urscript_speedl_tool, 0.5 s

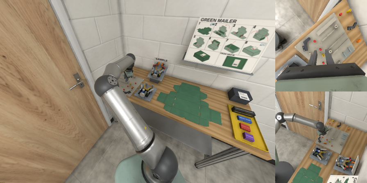R -108 503 688, -24 95 20, -42 -29 86, 27. Base. Head -21 44. Camera 628, 0 69 72, 100 0 0

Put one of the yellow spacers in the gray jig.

speedl(in_tool([0.169, 0.177, 0.085, -0.36, 0.33, 1.15]), a=5)
rq_move(193)
set_base([0.000, 0.000, 0.000])
set_head([0.00, 0.00])
